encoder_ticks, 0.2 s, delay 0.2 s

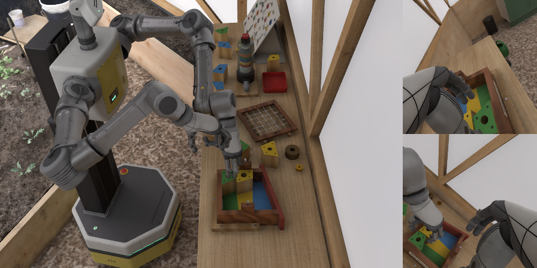R joints 65 85 -32 111 93 -80 24, 612 -384 342, 0 0 -100, 94 34 0, 66, tips 12 10 134, 25 92 135, 7 92 135, -11 43 71. L joints 111 11 -103 76 103 -29 25, 643 -267 130, -1 -1 -100, -46 89 0, 56, tips 13 -15 134, 26 -87 136, 7 -86 135, -11 -43 71. Torso joints 646. Base. Camera 888 -1271 1268, -23 69 -69, 97 25 -7
2791,3019,1685,3309,3103,1135,2326,66,12,10,134,25,92,135,7,92,135,-11,43,71,3314,2173,881,2907,3215,1713,2333,56,13,-15,134,26,-87,136,7,-86,135,-11,-43,71,646,0,0,2048

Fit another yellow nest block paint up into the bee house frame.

2789,3020,1686,3311,3103,1137,2327,66,12,10,134,25,92,135,7,92,135,-11,44,71,3330,2184,897,2909,3239,1694,2317,56,12,-15,134,26,-87,136,7,-86,135,-11,-43,70,647,0,0,2048
